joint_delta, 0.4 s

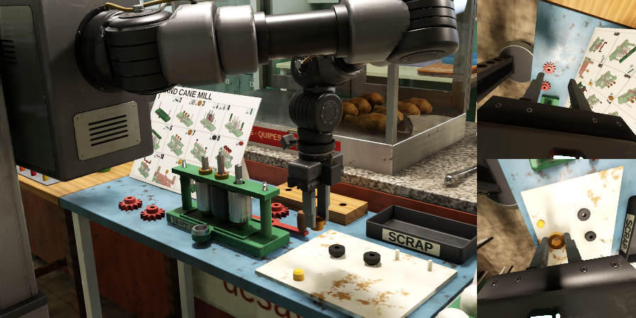R joints 98 52 -117 131 -71 -10 79, 380 -329 124, 0 0 -100, 100 -3 0, 29. L joints 119 52 -119 131 -75 10 74, 407 337 241, 0 0 -100, 100 -3 0, 48. Torso joints 804. Base. Camera -442 -908 557, 69 65 -30, 67 -74 -5

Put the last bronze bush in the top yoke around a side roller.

R576341526525504588683472 L504502501500498504499500 T497 B500500500
